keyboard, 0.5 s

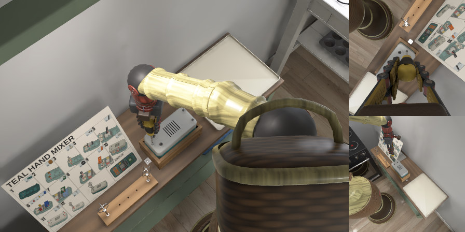R -86 1129 480, -1 100 -2, -99 0 15, 31. Base. Camera 1439, -1 91 41, 100 1 0

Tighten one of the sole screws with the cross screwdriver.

> d2 f9 k1 e25 j1 x9
